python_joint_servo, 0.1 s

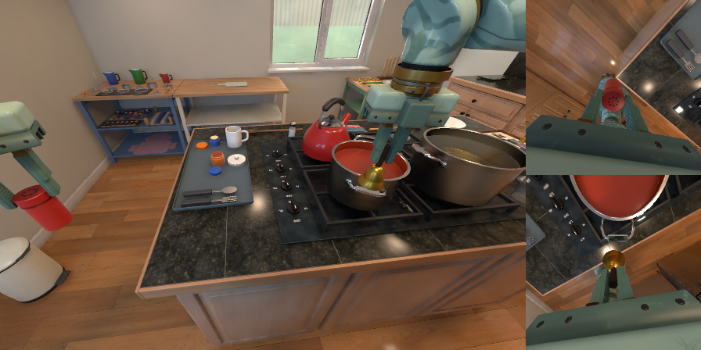R joints 147 55 -123 109 -98 113 -151, 407 -294 298, 0 0 -100, -34 -94 0, 14. L joints 147 55 -123 109 157 -113 108, 407 292 299, -1 -1 -100, 42 -91 0, 37. Torso joints 369. Base. Head -10 39. Camera 140 -15 503, 76 -13 -63, -17 -98 0
right.servo_j([2.564, 0.963, -2.145, 1.908, -1.710, 1.974, -2.628])
right.gripper.move(0.014)
left.servo_j([2.570, 0.960, -2.152, 1.905, 2.736, -1.964, 1.878])
left.gripper.move(0.037)
torso.move(0.369)
base.move(0.000, 0.000, 0.000)
head.move(-0.174, 0.681)

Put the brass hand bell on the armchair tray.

right.servo_j([2.564, 0.960, -2.143, 1.908, -1.709, 1.974, -2.626])
right.gripper.move(0.000)
left.servo_j([2.571, 0.962, -2.153, 1.905, 2.736, -1.965, 1.877])
left.gripper.move(0.000)
base.move(0.001, -0.006, 0.004)
